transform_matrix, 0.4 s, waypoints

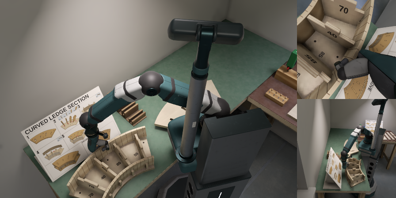R 165 509 61, 23 -60 -77, -32 70 -64, 0, tips 44 45 79, 20 35 76, 6 36 72. Base. Camera -665 477 1322, 65 -15 -75, -23 -97 0
matrix: -0.920 -0.320 0.226 0.165 -0.390 0.696 -0.603 0.509 0.035 -0.643 -0.765 0.061; gripper: 0.000; thumb: 0.044 0.045 0.079; index: 0.020 0.035 0.076; middle: 0.006 0.036 0.072
base: 0.000 0.000 0.000

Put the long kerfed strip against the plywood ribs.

matrix: -0.920 -0.320 0.226 0.166 -0.390 0.696 -0.602 0.509 0.036 -0.642 -0.766 0.053; thumb: 0.039 0.047 0.076; index: 0.020 0.035 0.074; middle: 0.005 0.036 0.072
